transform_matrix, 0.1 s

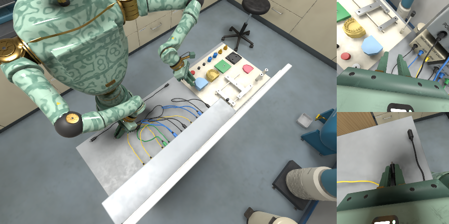R 378 -137 16, 3 -72 -69, -100 -4 -1, 12. L 443 330 141, 61 34 -71, 57 -81 10, 25. Base. Camera 718 -128 855, -29 31 -91, 67 75 4
right matrix: 0.023 -0.999 0.035 0.378 -0.689 -0.041 -0.723 -0.137 0.724 -0.007 -0.690 0.016; gripper: 0.012
left matrix: 0.544 0.574 0.613 0.443 0.472 -0.813 0.342 0.330 0.694 0.103 -0.712 0.141; gripper: 0.025
base: 0.000 0.000 0.000

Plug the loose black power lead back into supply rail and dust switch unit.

right matrix: 0.023 -0.999 0.035 0.377 -0.690 -0.041 -0.723 -0.139 0.724 -0.008 -0.690 0.019; gripper: 0.000
